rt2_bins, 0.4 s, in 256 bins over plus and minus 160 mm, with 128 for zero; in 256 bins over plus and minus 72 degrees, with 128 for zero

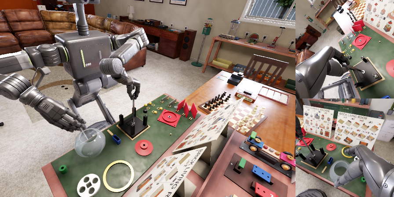R 413 -293 243, -5 54 -84, 100 8 0, 96, tips 15 -12 123, 21 106 124, 4 106 125, -13 107 122, -28 104 102. L 471 -11 243, -1 0 -100, -3 -100 0, 0, tips 15 -40 125, 25 -55 126, 6 -54 124, -10 -41 64, -21 -39 58. Base. Camera 918 -409 680, -53 61 -59, 72 69 7

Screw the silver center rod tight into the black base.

0 128 128 128 128 128 128 0 128 128 128 128 128 128 128 128 128 128 128 128 128 128 128 127 128 128 127 128 43 255 129 125 126 127 130 127 127 131 127 128 128 126 128 128 127 128 128 128
